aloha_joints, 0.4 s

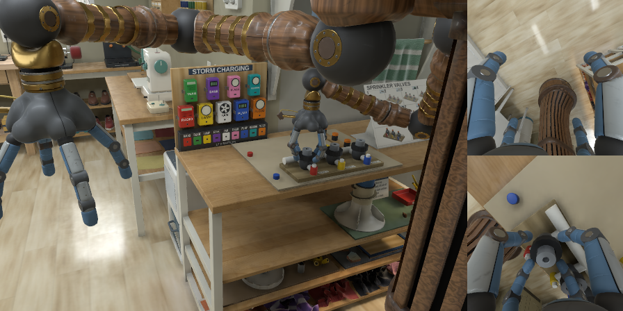R joints 72 42 -92 124 47 -113 143, 518 -267 89, 0 0 -100, -16 -99 0, 77, tips 0 -48 179, 48 0 179, 1 48 179, -47 0 179. L joints -5 89 83 123 -92 -96 61, 376 625 326, -1 0 -100, 100 -1 -1, 195, tips 0 110 179, 110 0 179, 0 -110 179, -110 0 179. Torso joints 372. Camera -231 768 639, 68 -60 -41, -66 -75 0
[-0.085, 1.545, 1.454, 2.147, -1.614, -1.682, 1.066, 1.00, 0.000, 0.110, 0.179, 0.110, 0.000, 0.179, 0.000, -0.110, 0.179, -0.110, 0.000, 0.179, 1.264, 0.735, -1.608, 2.166, 0.820, -1.974, 2.492, 0.39, 0.000, -0.048, 0.179, 0.048, 0.000, 0.179, 0.001, 0.048, 0.179, -0.047, 0.000, 0.179, 0.372]

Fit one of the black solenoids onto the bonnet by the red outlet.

[-0.085, 1.545, 1.455, 2.147, -1.614, -1.682, 1.066, 1.00, 0.000, 0.110, 0.179, 0.110, 0.000, 0.179, 0.000, -0.110, 0.179, -0.110, 0.000, 0.179, 1.261, 0.766, -1.621, 2.169, 0.846, -1.955, 2.517, 0.39, 0.000, -0.048, 0.179, 0.048, 0.000, 0.179, 0.000, 0.047, 0.178, -0.047, 0.000, 0.179, 0.372]
